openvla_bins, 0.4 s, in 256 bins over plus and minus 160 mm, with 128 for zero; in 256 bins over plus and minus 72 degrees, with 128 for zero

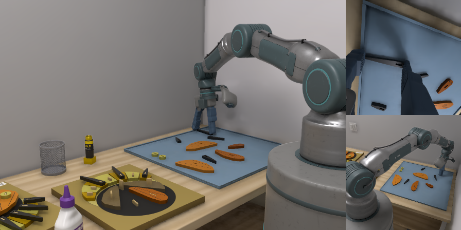R 160 65 1623, 11 99 10, 66 0 -75, 82. Base. Camera 472, 0 -97 -24

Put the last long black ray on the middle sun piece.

128 125 127 128 128 128 216 128 128 128
